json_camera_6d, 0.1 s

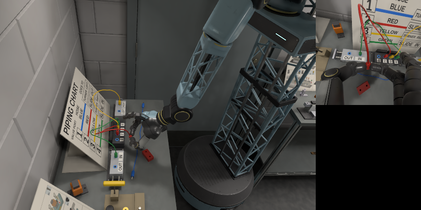R -115 138 1013, -73 46 51, -6 -78 62, 6, tips 0 -17 158, 30 94 176, 0 13 161, -30 94 176. Camera 955, 9 -72 -68
{"arm": {"position": [-0.115, 0.138, 1.013], "rotation": [-0.686, -0.417, -0.596, -0.060, -0.784, 0.618], "gripper": 0.006, "thumb": [0.000, -0.017, 0.158], "index": [0.030, 0.094, 0.176], "middle": [0.000, 0.013, 0.161], "ring": [-0.030, 0.094, 0.176]}}

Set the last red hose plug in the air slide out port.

{"arm": {"position": [-0.124, 0.155, 0.991], "rotation": [-0.628, -0.545, -0.556, 0.097, -0.764, 0.638], "gripper": 0.000, "thumb": [0.000, -0.006, 0.152], "index": [0.030, 0.094, 0.176], "middle": [0.000, -0.004, 0.151], "ring": [-0.030, 0.094, 0.176]}}
